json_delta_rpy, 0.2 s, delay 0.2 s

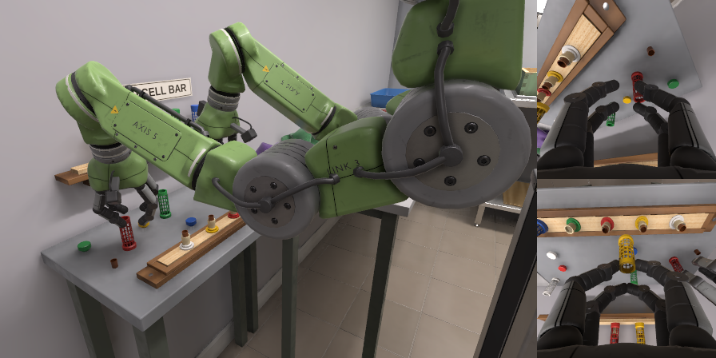R 499 41 952, 34 0 -94, -1 100 -1, 15, tips 18 -14 145, 18 17 146, -18 5 141, -18 -4 141. L 557 200 895, 26 -23 -94, 67 74 0, 20, tips 19 18 146, 18 -18 147, -18 -18 146, -18 18 147. Base. Camera 29 509 1191, 51 -77 -38, -83 -55 -1

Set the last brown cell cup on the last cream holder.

{"right": {"position": {"x": -1.7, "y": 4.9, "z": -3.7}, "grip": 0.00}, "left": {"position": {"x": 2.3, "y": 8.3, "z": -21.0}, "rotation": {"roll": 0.0, "pitch": 0.0, "yaw": -1.9}}}
